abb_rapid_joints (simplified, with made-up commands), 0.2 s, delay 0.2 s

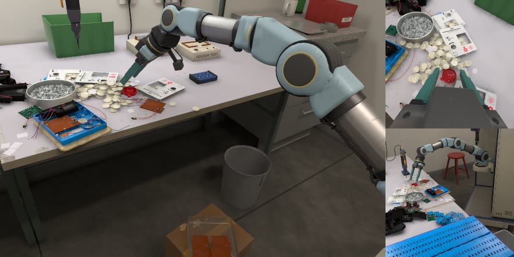R joints 38 55 9 41 9 50 -28, 887 -568 807, 59 -12 -80, -20 -98 0, 52. Torso joints 378. Camera 589 203 1180, 9 -82 -56, -98 -17 10
MoveAbsJ [38.2,54.9,9.2,41.0,8.9,50.1,-27.6], v10, fine, tool0;
g_MoveTo 52.0;
Set_torso [377.6];

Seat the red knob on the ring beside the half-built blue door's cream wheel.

MoveAbsJ [38.8,55.3,9.8,45.7,9.2,45.3,-28.9], v100, fine, tool0;
